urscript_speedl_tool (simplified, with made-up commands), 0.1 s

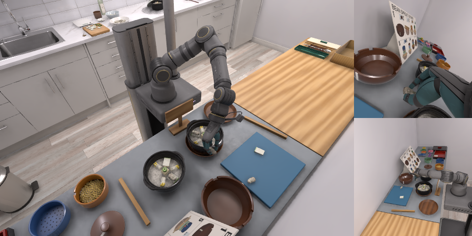R 115 612 399, 20 94 -28, -82 0 -58, 7, tips 12 25 104, 13 54 105, 6 37 59. Base. Camera 727, -3 72 69, 100 5 0

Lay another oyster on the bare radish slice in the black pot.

speedl(in_tool([-0.052, 0.141, -0.044, -0.24, -0.01, 0.62]), a=5)
rq_move(255)
set_thumb([0.000, 0.000, 0.000])
set_index([0.000, 0.000, 0.000])
set_middle([0.000, 0.000, 0.000])
set_base([0.000, 0.000, 0.00])
